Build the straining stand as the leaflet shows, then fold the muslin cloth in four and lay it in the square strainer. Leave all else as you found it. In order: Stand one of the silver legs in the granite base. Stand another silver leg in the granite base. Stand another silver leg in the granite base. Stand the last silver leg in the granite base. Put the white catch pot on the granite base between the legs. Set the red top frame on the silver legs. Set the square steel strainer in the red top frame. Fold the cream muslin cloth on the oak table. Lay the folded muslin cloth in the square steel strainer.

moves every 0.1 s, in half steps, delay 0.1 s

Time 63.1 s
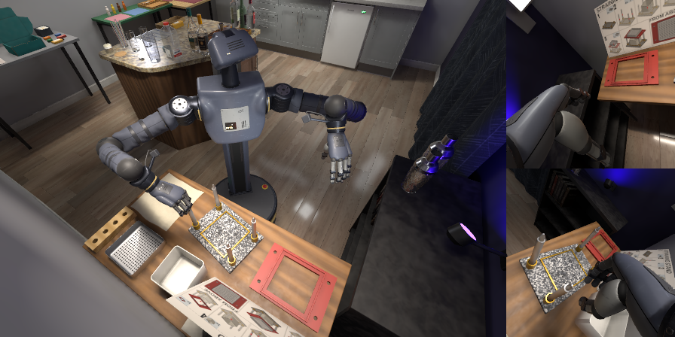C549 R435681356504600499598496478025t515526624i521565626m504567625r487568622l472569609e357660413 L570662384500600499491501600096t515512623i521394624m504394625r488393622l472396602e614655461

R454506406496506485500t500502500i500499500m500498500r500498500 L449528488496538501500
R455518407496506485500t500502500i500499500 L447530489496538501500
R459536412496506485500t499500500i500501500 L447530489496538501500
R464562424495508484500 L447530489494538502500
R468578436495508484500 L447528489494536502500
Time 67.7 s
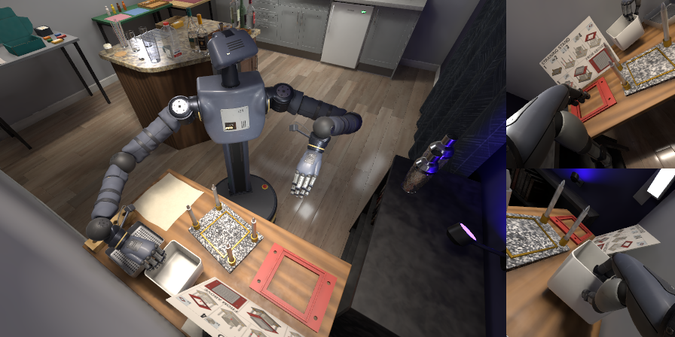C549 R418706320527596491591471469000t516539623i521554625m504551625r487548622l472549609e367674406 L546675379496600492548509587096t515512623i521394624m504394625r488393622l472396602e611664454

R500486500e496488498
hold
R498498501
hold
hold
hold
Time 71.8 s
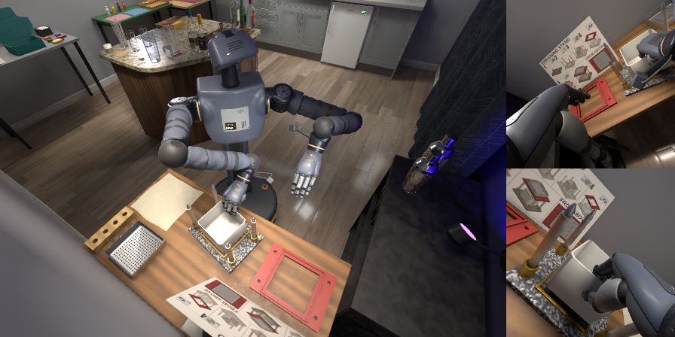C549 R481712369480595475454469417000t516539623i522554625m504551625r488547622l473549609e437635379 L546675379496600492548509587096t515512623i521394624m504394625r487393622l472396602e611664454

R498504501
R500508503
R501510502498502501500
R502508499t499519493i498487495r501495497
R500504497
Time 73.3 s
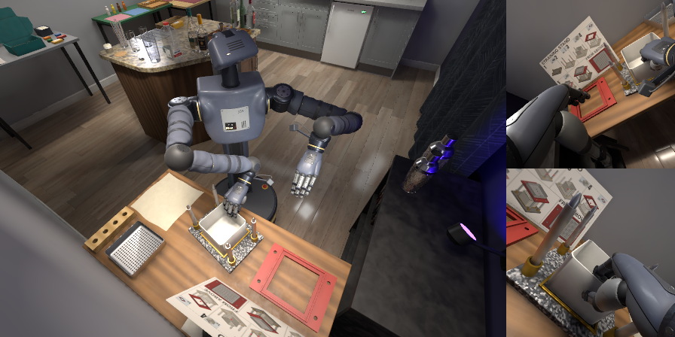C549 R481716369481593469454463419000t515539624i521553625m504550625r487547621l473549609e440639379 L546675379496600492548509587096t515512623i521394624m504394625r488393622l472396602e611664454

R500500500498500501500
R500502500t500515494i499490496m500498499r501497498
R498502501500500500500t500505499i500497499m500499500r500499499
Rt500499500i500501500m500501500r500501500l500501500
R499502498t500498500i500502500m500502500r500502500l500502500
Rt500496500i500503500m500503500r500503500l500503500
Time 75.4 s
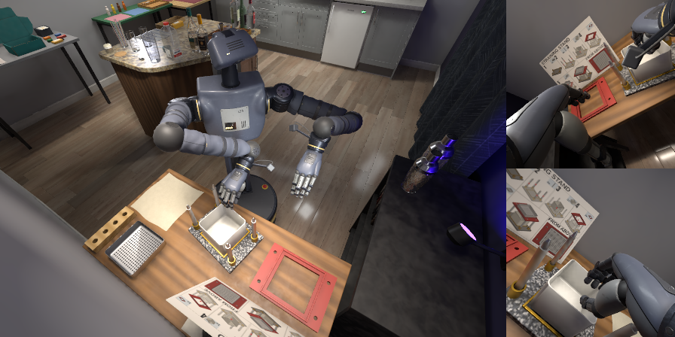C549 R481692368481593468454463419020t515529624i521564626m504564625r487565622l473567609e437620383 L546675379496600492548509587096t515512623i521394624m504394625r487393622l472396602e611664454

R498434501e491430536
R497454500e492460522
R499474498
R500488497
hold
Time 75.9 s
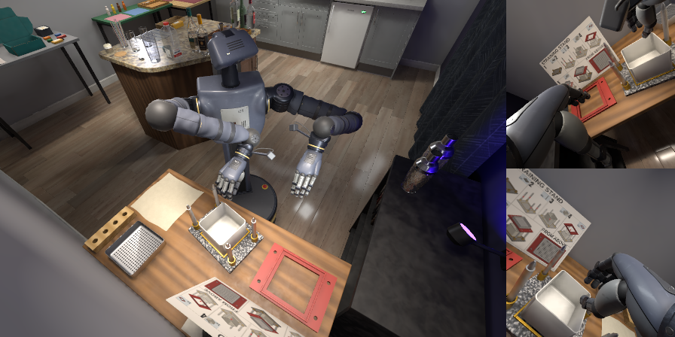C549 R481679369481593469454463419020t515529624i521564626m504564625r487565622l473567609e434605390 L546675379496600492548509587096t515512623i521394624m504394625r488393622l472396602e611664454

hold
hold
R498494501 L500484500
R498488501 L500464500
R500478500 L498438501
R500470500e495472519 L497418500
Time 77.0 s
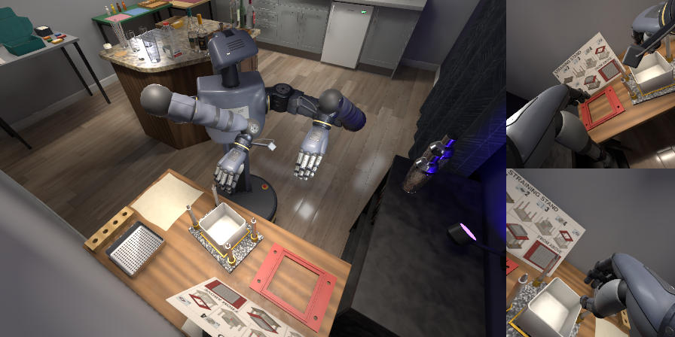C549 R481665369481593468454463419020t515529624i521564626m504564625r487565622l473567609e430594398 L546644379496600492548509587096t515512623i521394624m504394625r488393622l472396602e606649440

R500438500e489456540 L500392500
R500440500e489460540 L500392500
R500442503 L498392501e473416483
R500448500 L498394501e477406501
R499456498 L500396500e475408507
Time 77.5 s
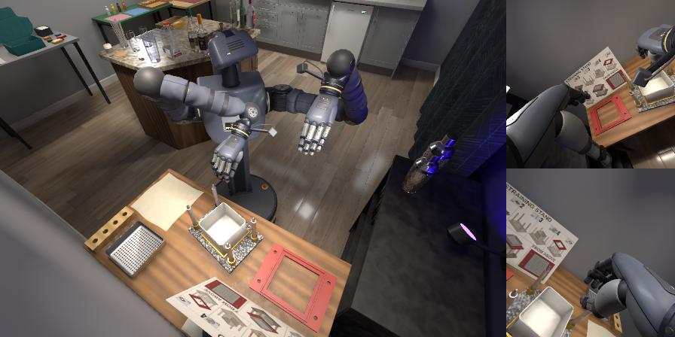C549 R481650369481593469454463419020t515529624i521564626m504564625r487565622l473567609e427586405 L546618379496600493548509587096t515512623i521394624m504394625r488393622l472396602e600633433

R500464500 L500404500e473414512
R500472500 L500418500e472428507
R500482500 L500442500e478452505
R500490500 L500466500e487470506
R500496500 L502486499
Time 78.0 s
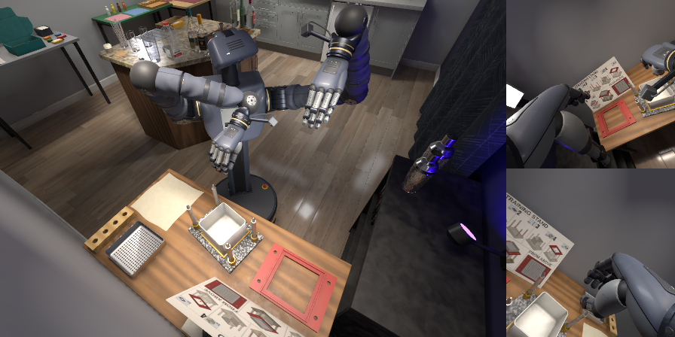C549 R481641369481593469454463419020t515529624i521564626m504564625r487565622l473567609e425584408 L545595379496600493548509587096t515512623i521394624m504394625r487393622l472396602e593613435

hold
L500500500
hold
hold
B500500505
B500500513
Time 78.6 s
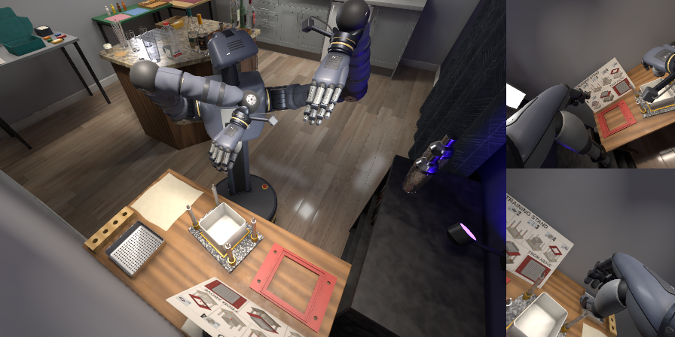C549 R481641369481593469454463419020t515529624i521564626m504564625r487565622l473567609e425584408 L546593379496600492548509587096t515512623i521394624m504394625r488393622l472396602e592611435

B500500524
B500500533
R504500502 L504500502 B500500542
B500500550
B500500558
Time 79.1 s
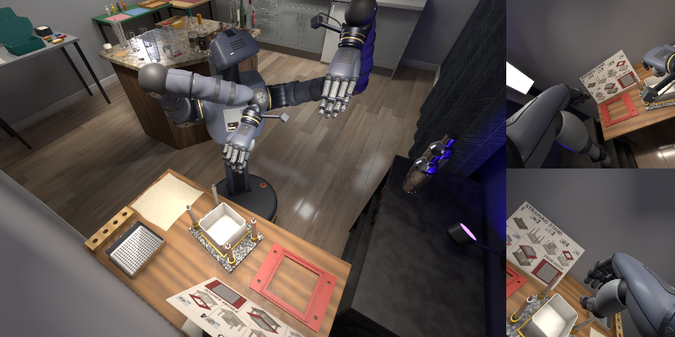C549 R495641370484593467463463415020t515529624i521564626m504564625r487565622l473567609e433584404 L557593388497600492538509592096t515512623i521394624m504394625r488393622l472396602e597611447

R501498502 L501500502 B500500564
B500500570
B500500574
L500498503 B500500578
B500500581
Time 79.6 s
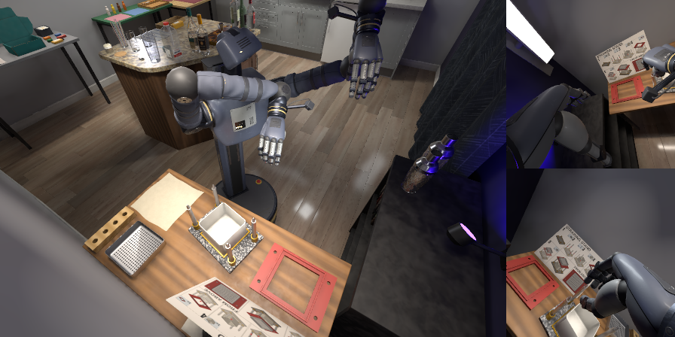C549 R524641379493593464486463408020t515529624i521564626m504564625r487565622l473567609e454584396 L580593411499600491514509599096t515512623i521394624m504394625r487393622l472396602e603612477

R500500500 B500500583
B500500583
B500500582
L498500501 B500500581
B500500578
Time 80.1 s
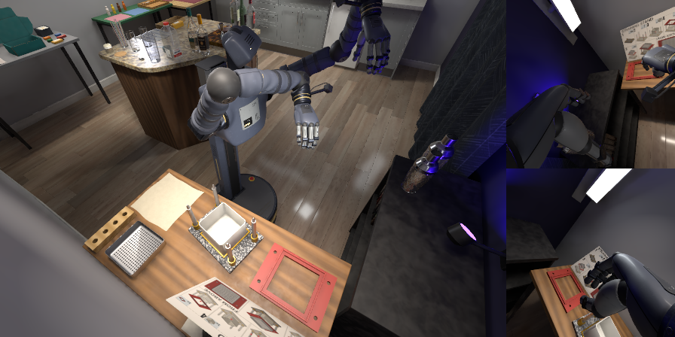C549 R555641398504593463514463408020t515529624i521564626m504564625r487565622l473567609e483584394 L598593446501600491483509598096t515512623i521394624m504394625r488393622l472396602e600611515

B500500573
B500500567
B500500561
B500500555
L500500497 B500500547
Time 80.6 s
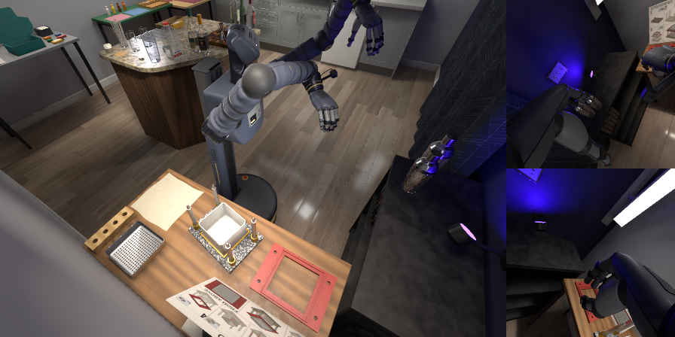C549 R576641423514593466538463415020t515529624i521564626m504564625r487565622l473567609e510584400 L605593481504600492457509590096t515512623i521394624m504394625r488393622l472396602e586612552

R499500498 B500500538
R497500497 B500500529
L499500496 B500500520
B500500510
L499500496 B503500503
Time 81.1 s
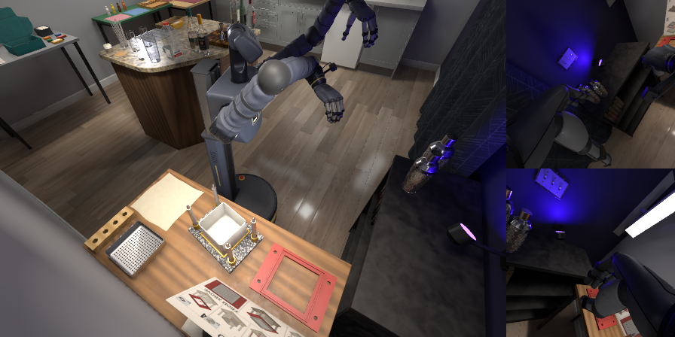C549 R581641433517593467546463419020t515529624i521564626m504564625r487565622l473567609e518584404 L605593493504600492449509585096t515512623i521394624m504394625r488393622l472396602e580612561

B510500500
B520500499
B530500499
R507504496 B540500499
B548500500
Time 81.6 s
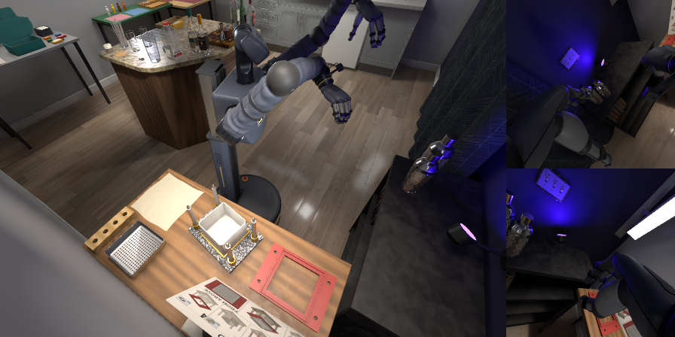C549 R590641429518593467546463419020t515529624i521564626m504564625r487565622l473567609e526584401 L613593490505600492449509585096t515512623i521394624m504394625r488393622l472396602e587612559

B555500500
L502500499 B560500500
B565500500
B568500500
B570500500
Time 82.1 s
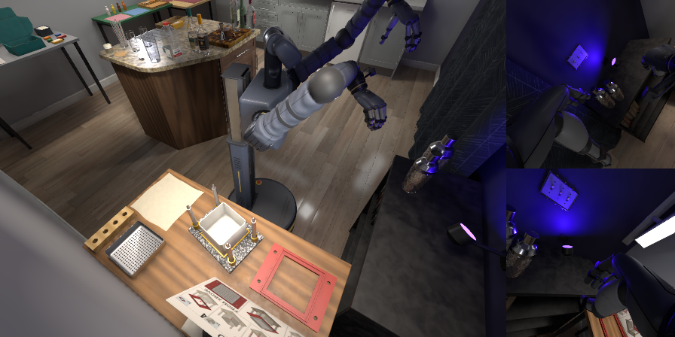C549 R619641419517593467546463419020t515529624i521564626m504564625r487565622l473567609e554584391 L643593480505600492449509585096t515512623i521394624m504394625r488393622l472396602e615611549

B570500499
B568500499
B565500500
B560500500
B554500500
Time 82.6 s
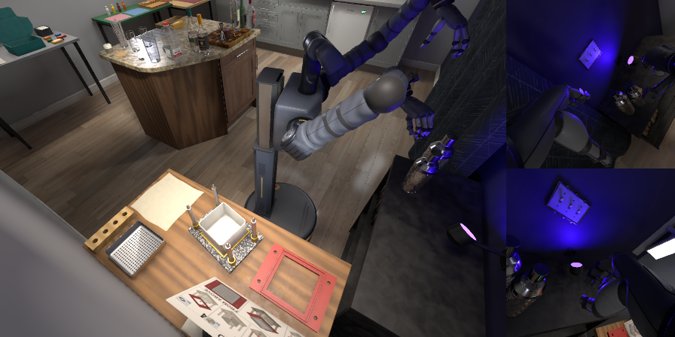C549 R657641406517593467546463419020t515529624i521564626m504564625r487565622l473567609e594584377 L681593466504600493449509586096t515512623i521394624m504394625r487393622l472396602e655611535

B547500500
B539500500
B530500500
B520500500
B510500500
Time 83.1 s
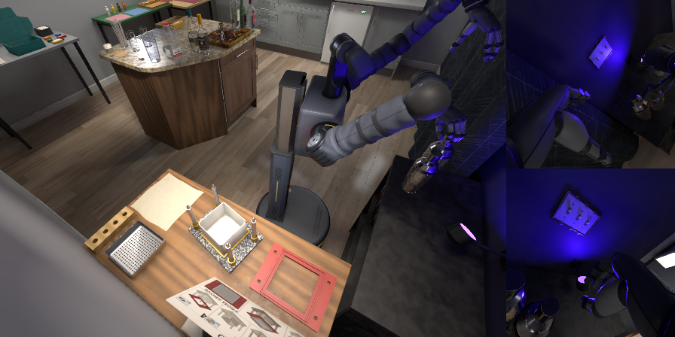C549 R675641399517593467546463419020t515529624i521564626m504564625r487565622l473567609e612584371 L699593460504600493449508586096t515512623i521394624m504394625r487393622l472396602e673611529

B502500498
B499500493
B499500486
B500500479
L503502495 B500500473
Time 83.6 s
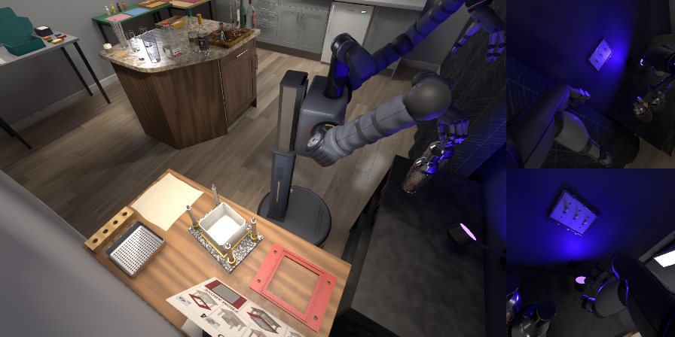C549 R673641397517593467544463418020t515529624i521564626m504564625r487565622l473567609e611584370 L698593457504600492451509587096t515512623i521394624m504394625r488393622l472396602e675611527

R502500496 B500500467
B500500461
L497498500 B500500455
B500500449
L500500497 B500500444
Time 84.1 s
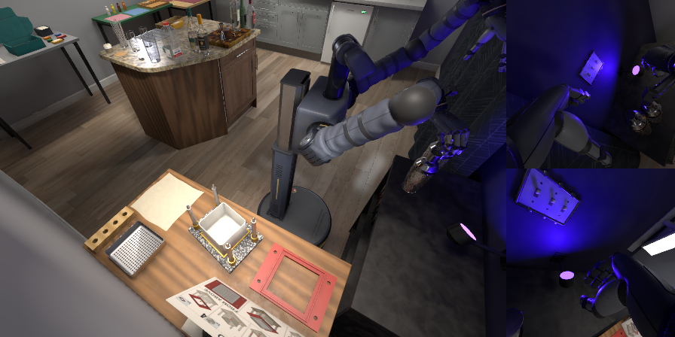C549 R664641383512593465532463413020t515529624i521564626m504564625r487565622l473567609e599584365 L698593439503600492464509593096t515512623i521394624m504394625r487393622l472396602e683611513

R499502498 B500500440
B500500435
R497500500 B500500431
L499498498 B500500427
B500500424
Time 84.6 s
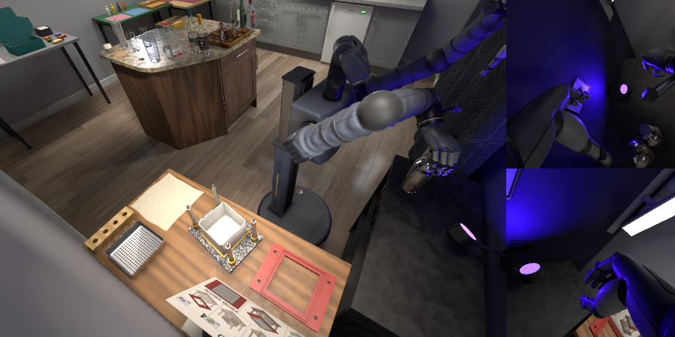C549 R642641360502593463508463407020t515529624i521564626m504564625r487565622l473567609e573584361 L689593405501600491489509599096t515512623i521394624m504394625r487393622l472396602e695611478

R499498498 L499500498 B500500421
L497500500 B500500418
B500500416
B500500414
B500500413
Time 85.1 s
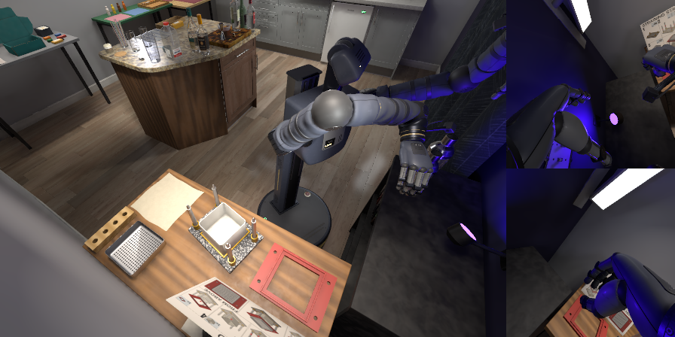C549 R614641344492593464483463409020t515529624i521564626m504564625r487565622l473567609e550584363 L671593375498600491516509598096t515512623i521394624m504394625r487393622l472396602e697611447

B500500412
R498500501 B500500413
B500500413
B500500414
B500500415
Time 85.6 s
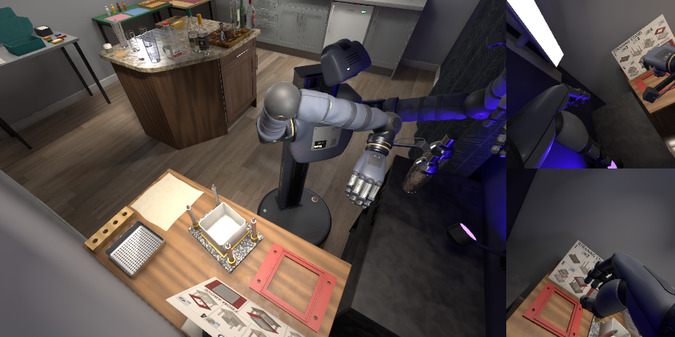C549 R572641336480593469452463420020t515529624i521564626m504564625r487565622l473567609e517584377 L637593344496600493550509586096t515512623i521394624m504394625r488393622l472396602e685611400

B500500417
B500500420
B500500423
B500500426
B500500429
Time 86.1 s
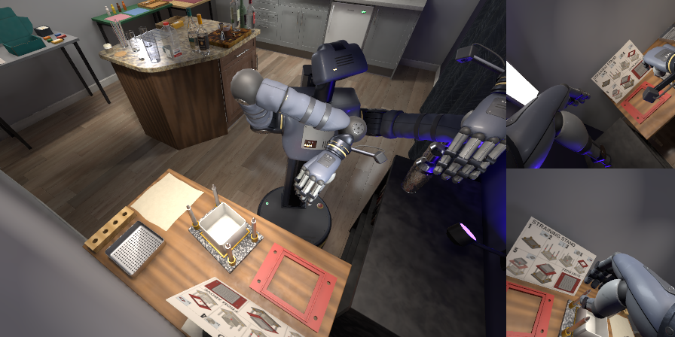C549 R541641339473593475433463436020t515529624i521564626m504564625r487565622l473567609e500584391 L605593331494600494571509570096t515512623i521394624m504394625r488393622l472396602e669611374

B500500434
B500500439
B500500444
R503500500 B500500448
L503500500 B500500454
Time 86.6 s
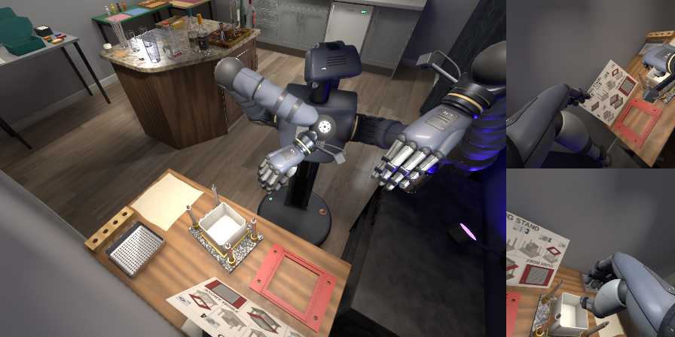C549 R515641349468593482420463453020t515529624i521564626m504564625r487565622l473567609e487584410 L576593326493600496585509552096t515512623i521394624m504394625r488393622l472396602e647611353

B500500460
B500500466
B500500472
B500500478
R502500499 B500500485
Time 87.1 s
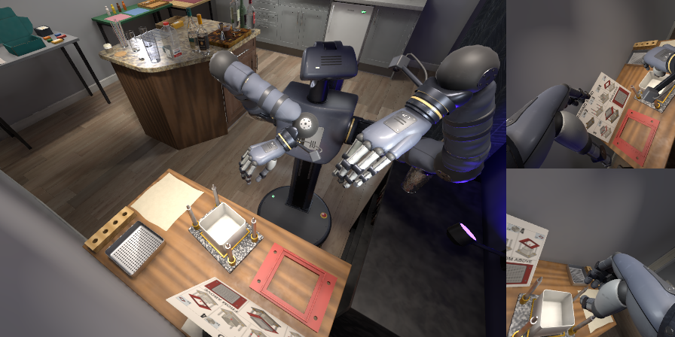C549 R502641357466593487414463464020t515529624i521564626m504564625r487565622l473567609e481584422 L559593326492600496591509540096t515512623i521394624m504394625r488393622l472396602e631611343

L503500500 B500500491
hold
hold
hold
hold
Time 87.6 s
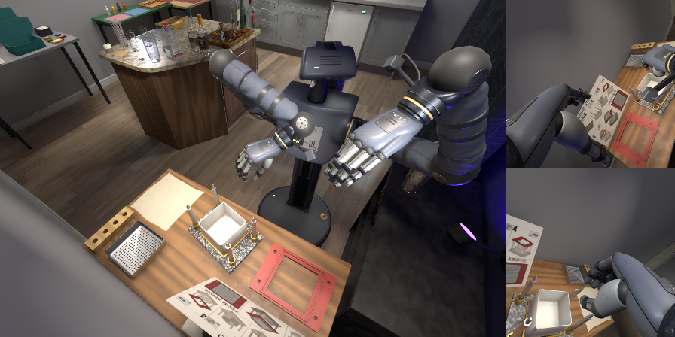C549 R500641359465593488413463466020t515529624i521564626m504564625r487565622l473567609e481584425 L556593326492600497592509538096t515512623i521394624m504394625r488393622l472396602e628611341

hold
R503508497502498499500t500494500i500507500m500507500r500507500l500507500 L499516496500504500500t500494501i500506501m500507500r500507500l500505503
R511518494502496499500t500489500i500511500m500511500r500511500l500511500 L501534489500508500500t500489501i500512501m500512500r500512500l500509505
R518532488502492496500m500510500 L502562480502512499500t500488501i500513501m500512500r500512500l500509504
R526544481503490495500 L501582473502516499500t500493500i500505500m500501500r500506500l500505502
R532556479505486493500 L500598469500520497500t500489501i500504501m500502500r500506500l501504502
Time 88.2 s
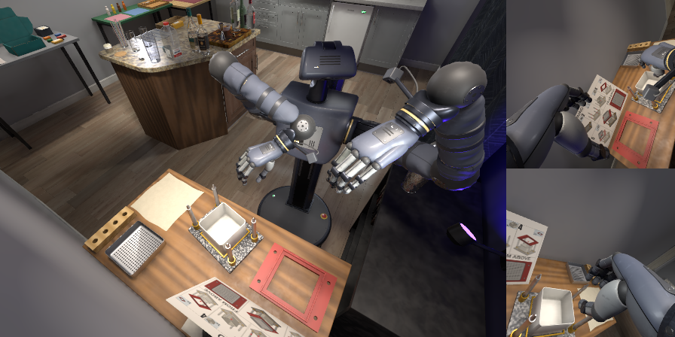C549 R502645357467594487414465463039t515520624i521574626m504574625r487574622l473577609e481585422 L557600324492600497594508534082t515502624i521406626m504405625r488404622l472404607e630617339

R535564476504484492500 L502604467500524497500t500497500i500502500m500504500r500503500
R537568475504484492500e508526462 L502606467503524497500t500498500i500503500m500505500r500503500e529566492
R537570475505484491500e511528463 L500604469503522497500m500504500e527560496
R538568477505484491500 L500606469502522499500t500490500i500503500e524558498
R537568475505484491500 L502606467500522497500t501476498i500509500m500506499
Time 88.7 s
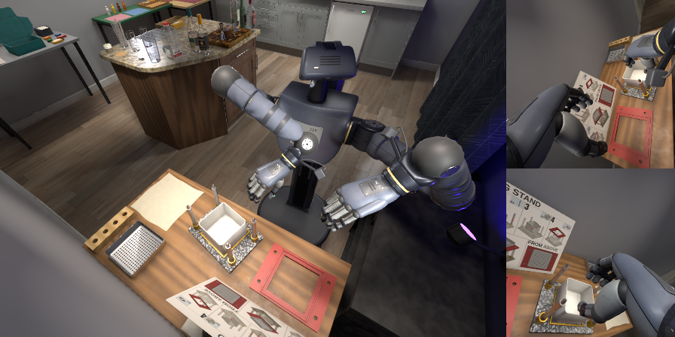C549 R511662351475596488418472450042t515518624i521575626m504575625r487576622l473578609e483592412 L557627316494600500599506514071t515496625i521410626m504409625r488409622l473408608e637635336

R538568474505482491500 L502606467500522497500t500497500i500501500m500502500
R537570475505482491500 L501606466502522499500t499510500i500497500m500499500
R537570475504484492500 L499606467502524499500
R537568475504484492500e504552461 L500604469500524497500m500499500
R538568474505484491500e491572458 L500604469500522497500
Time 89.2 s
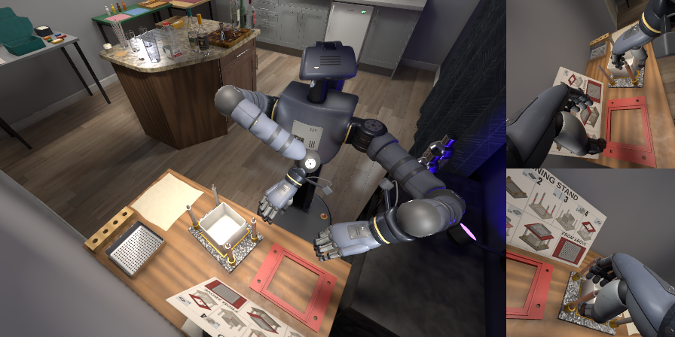C549 R522680344485598489425482437042t515518624i521575626m504575625r487576622l473578609e485603402 L557656307496600502600504493067t515493625i521411626m504411625r488410622l473408608e640649336

R538568474505482491500e481590458 L500606469500522497500
R537570475504484492500e484598461 L499606467500522497500
R537568475502484490500e486600467 L499606467500522497500
R537568475505484491500e493602472 L500604469502522499500
R537568475505484491500e498600478 L500604469502524499500
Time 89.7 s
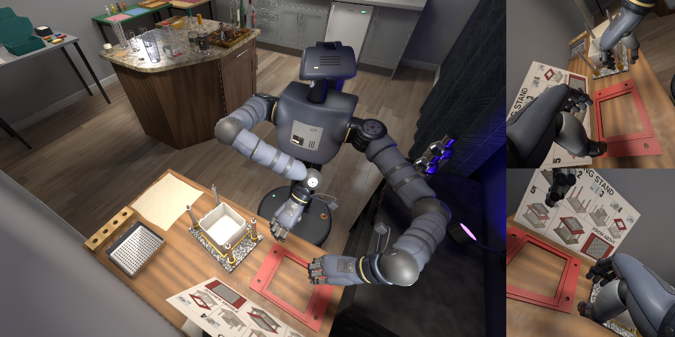C549 R533700337495600493435491424042t515518624i521575626m504575625r487576622l473578609e482631390 L557687298499600504596502471070t514495625i521411626m504411625r488410622l473408608e635662335

R538570474504482492500e499598486 L500606469500524497500
R537568475502484490500e502596490 L500604469500522497500
R530560480504486492500 L502598470500520497500
R524550485502488493500e507572499 L500588474499518498500
R515536490e503562503 L499566483499514498500
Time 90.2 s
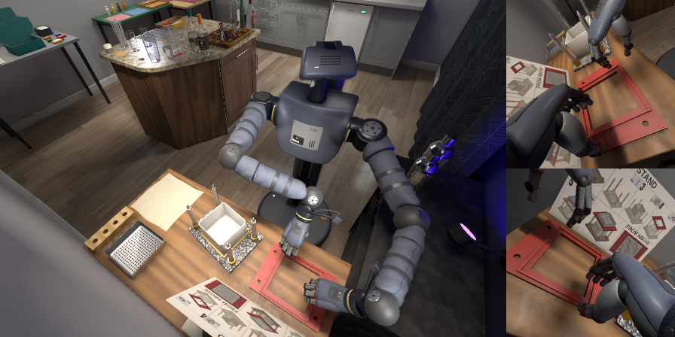C549 R543718331503600497446499416042t515518624i521575626m504575625r487576622l473578609e484653388 L558714290502600505588501452070t514495625i521411626m504411625r488410622l473408608e622670334

R505526496e503544503 L501544492
R502510499 L500520497
hold
hold
hold
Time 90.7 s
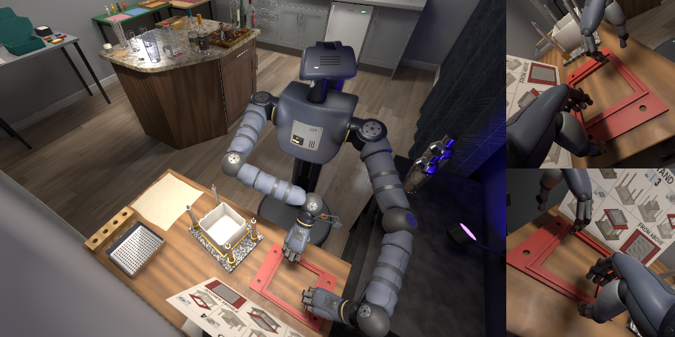C549 R544722330504600497448500415042t515518624i521575626m504575625r487576622l473578609e484659388 L558722288503600505585500448070t514495625i521411626m504411625r488410622l473408608e619672334

R498500501
hold
hold
L498498501
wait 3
R499516498e498522504 L499516498500502500500
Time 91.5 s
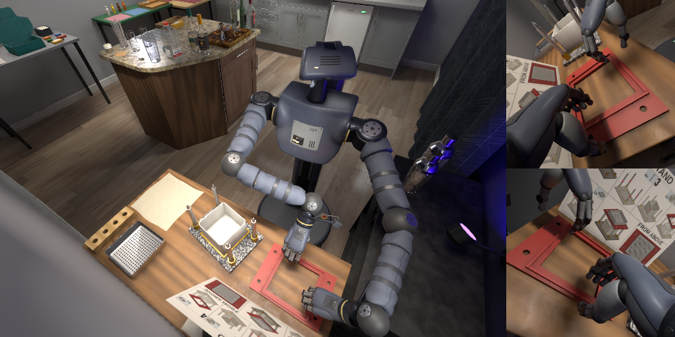C549 R544722330505600497448500415042t515518624i521575626m504575625r487576622l473578609e484659388 L557722288503600504586500448070t514495625i521411626m504411625r488410622l473408608e619672334

R497534500e499548508 L496534495
R497550500e501570514 L497550497
R497554500e507576518 L499554498
R498544501e505560516 L500544500
R501528502500500500500e505538512 L500528500
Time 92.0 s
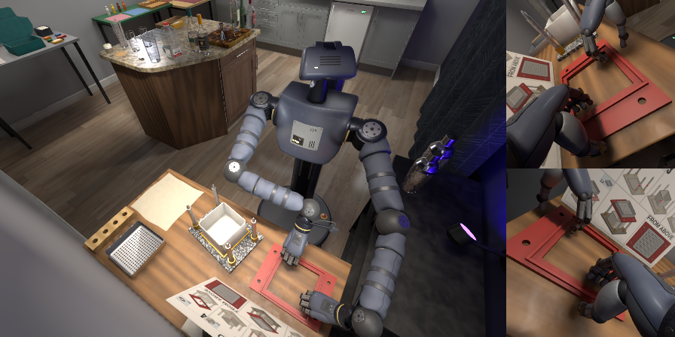C549 R544734330505600497448500415042t515518624i521575626m504575625r487576622l473578609e484674392 L557733287503600505585500448070t514495625i521411626m504411625r488410622l473408608e614675335

R501514502 L500514503
L500504500
hold
hold
Rt500504500i500495499m500496500r500496500l500496500 Lt501497500i500502500m500504501r500504500l500506501
Rt500505500i500494500r500495500l500495500 Lt501496500i500503500m500505501r500505500l500507501
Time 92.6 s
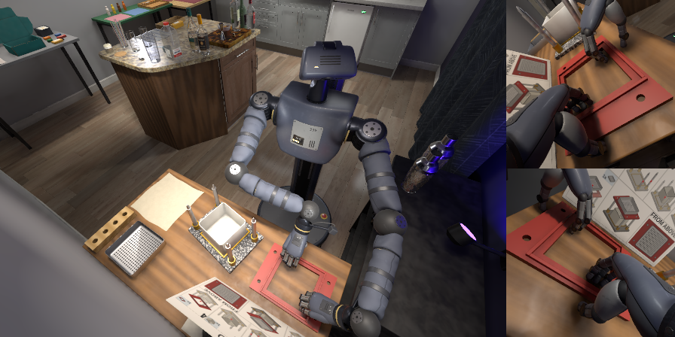C549 R544735330504600497448500415042t515518624i521575626m504576625r487576622l473578609e485677392 L557735287502600505585500447069t514495625i521411626m504411625r488410622l473408608e613676335

Rt500505500m500495500r500495500l500495500 Lr500505500l500506501
Rt500504500i500496500m500496500r500495500l500495500 Lt500496500i500503500m500505500r500505500l500505500
Rt500504500i500494500m500496500r500495500l500495500 Lt500496500i500503500m500505500r500505500l500504500
R500502500m500496500r500495500l500495500 Li500503500m500505500r500505500l500504500
Rt500504500i500498500m500496500r500495500l500495500 Lt500501500i500503500m500505500r500501500l500504500
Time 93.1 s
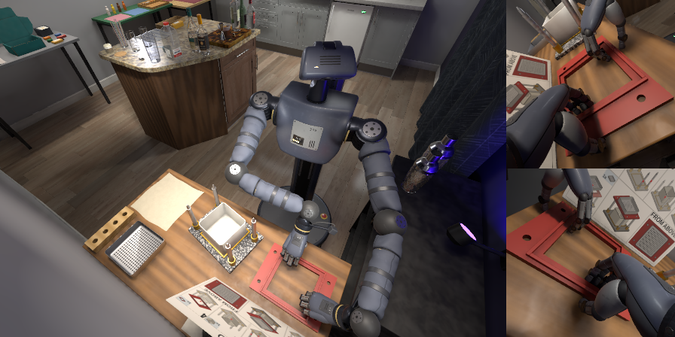C549 R544735330504600497448500415030t515523624i521567625m504570625r487568622l473570609e485677392 L557735287502600505585500447060t515490625i521415626m504415625r488417622l473418609e613676335

Rt500504500i499501499m500496500r500495500l500495500 Li500504500m500505500l500504500
Rt500504500m500496500r500500499l500495500 Lm500505500l500504500
Rt500505500i500501500m500496500r500501500l500495500 Li500499500m499500500l500499500
Rt500505500i500501500m500501500l500495500 Lt500490499i500504499m500502499r500501500
Rt500505499i500499500m500499500r500499500l500501500 Lt501480498i500509499m500505499r500502500
